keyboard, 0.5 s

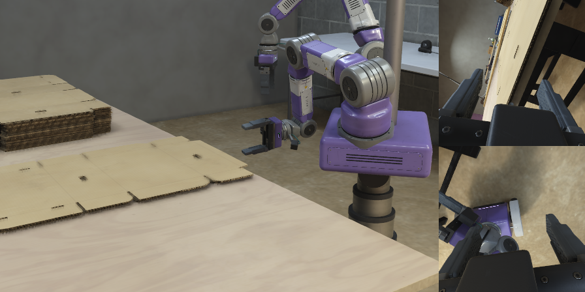R 163 467 2159, 0 100 0, 26 0 97, 94. L 81 597 1975, -89 8 -45, 1 99 16, 80. Camera 637, 0 30 95, 100 1 0

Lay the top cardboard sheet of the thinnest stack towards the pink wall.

R> r1 L> a81 f41 s40 k8 q3 j1
